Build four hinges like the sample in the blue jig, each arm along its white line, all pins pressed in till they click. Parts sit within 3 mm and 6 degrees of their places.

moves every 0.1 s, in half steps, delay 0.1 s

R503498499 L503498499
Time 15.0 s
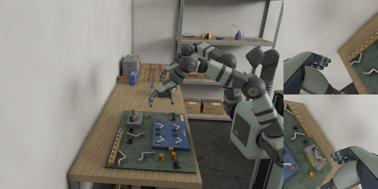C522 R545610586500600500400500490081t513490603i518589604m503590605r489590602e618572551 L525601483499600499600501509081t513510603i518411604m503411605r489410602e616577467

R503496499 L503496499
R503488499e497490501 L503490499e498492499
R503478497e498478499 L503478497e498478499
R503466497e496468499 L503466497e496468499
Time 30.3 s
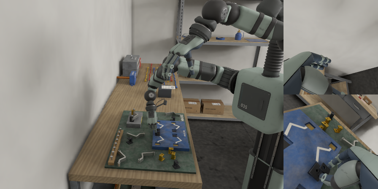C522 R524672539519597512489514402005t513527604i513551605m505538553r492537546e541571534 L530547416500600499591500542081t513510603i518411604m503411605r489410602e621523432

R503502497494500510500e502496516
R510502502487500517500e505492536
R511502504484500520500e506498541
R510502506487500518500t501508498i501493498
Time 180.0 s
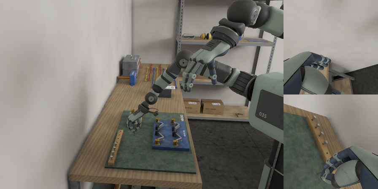C522 R496664528499600499406498467004t513530604i520547605m505547605r492535547e556560525 L540547394500600499591500542081t513510603i518411604m503411605r489410602e631522410

R601486532
R600486534
R593488531498498499500
R569494522
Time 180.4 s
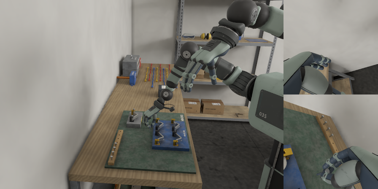C522 R520661537498600498406498467004t512530604i520547605m505547605r491536547e563551533 L540547394500600499591500542081t513510603i518411604m503411605r489410602e631523410

R544500513500500500500
R521500506
hold
hold
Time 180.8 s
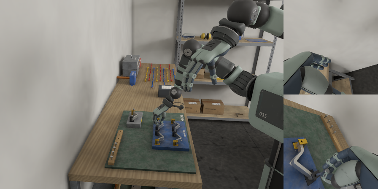C522 R528661540498600498406498467004t512530604i520547605m505547605r491536546e565551535 L540547394500600499591500542081t513510603i518411604m503411605r489410602e631523410

hold
hold
hold
hold
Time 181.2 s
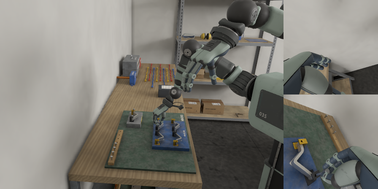C522 R528661540498600498406498467004t512530604i520547605m505547605r491536546e565551535 L540547394500600499591501542081t513510603i518411604m503411605r489410602e631523410

R502500501
hold
hold
R504498500499500502500
hold
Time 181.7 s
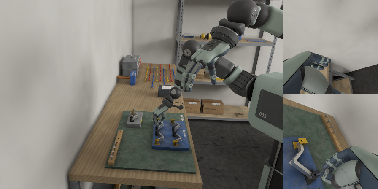C522 R528661540498600498406498467004t512530604i520547605m505547605r491536546e565551536 L540547394500600499591500542081t513510603i518411604m503411605r489410602e631523410

R503498499500500500500
R501502498501500498500
R501504496
R503506497499498497500
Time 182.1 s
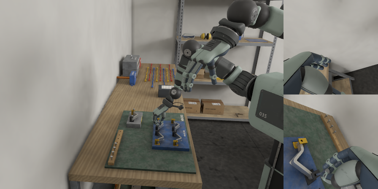C522 R528662540499600498406498467004t512530604i520547605m505547605r491536546e564552536 L540547394500600499591501542081t513510603i518411604m503411605r489410602e631523410

R503508499
R503508499500500500500
R503504499
hold
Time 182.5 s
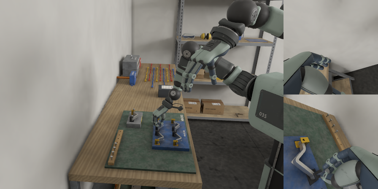C522 R528664540500600497406499466004t512530604i520547605m505547605r491536546e564553536 L540547394500600499591500542081t513510603i518411604m503411605r489410602e631523410

hold
R503502499t499507498i500497499m500496499
R503506499t500502500i500499500m500499500
R504504501t500499500i500501500m500500499
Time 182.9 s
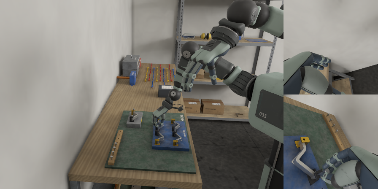C522 R528664540500600497406499466005t512530604i520547605m505548605r491536546e563554537 L540547394500600499591501542081t513510603i518411604m503411605r489410602e631523410

Rm500501500
R503498499i500501500
Rt500499500i500501500m500501500
Rt500497500i500503500m500503500
